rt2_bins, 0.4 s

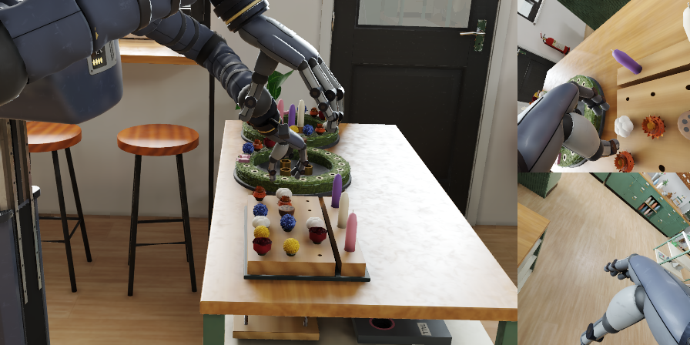R 500 -268 410, 0 0 -100, 100 0 0, 96, tips 15 -12 123, 21 106 124, 4 106 125, -13 107 122, -28 104 102. L 426 327 107, -14 16 -98, -76 -65 0, 48, tips 15 -15 125, 24 -79 126, 6 -78 126, -10 -41 66, -21 -39 60. Base. Camera 603 -1109 640, -15 93 -34, 98 18 3

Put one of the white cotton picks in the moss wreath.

0 128 128 128 128 128 128 0 128 128 128 128 128 128 128 128 128 128 128 128 128 128 128 128 128 117 128 128 128 128 128 128 128 128 128 128 128 128 128 128 128 128 128 128 128 128 128 128
